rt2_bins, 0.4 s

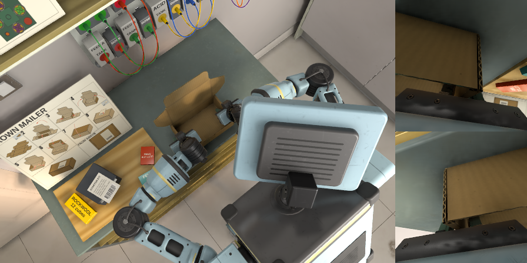R 543 -112 27, 57 -1 -82, 3 100 0, 26. L 554 104 26, 58 -2 -82, 3 100 0, 26. Base. Camera 219 204 1165, 26 -15 -95, -61 -79 -4

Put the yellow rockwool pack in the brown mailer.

0 123 127 162 128 128 128 194 123 130 164 128 128 128 194 128 128 128
